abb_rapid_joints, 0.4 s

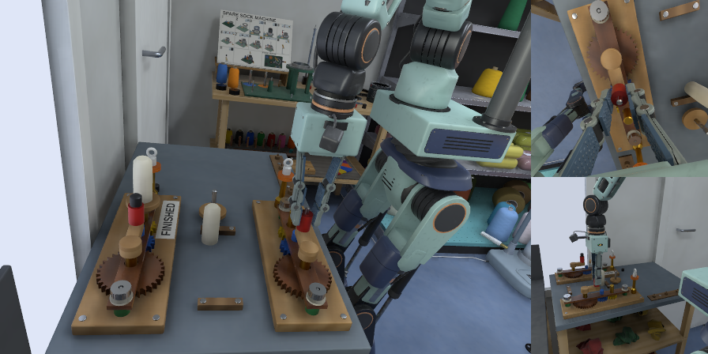R joints -45 37 -3 107 2 36 -49, 381 327 123, 0 0 -100, 100 0 0, 23. Torso joints 424. Base. Camera 572 824 447, -19 -87 -46, -98 14 15
MoveAbsJ [-45.1,37.2,-2.6,106.6,2.4,36.1,-49.1], vmax, fine, tool0;
g_MoveTo 22.7;
Set_torso [424.4];
Set_base [0.0,0.0,0.0];

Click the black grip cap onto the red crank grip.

g_MoveTo 33.9;
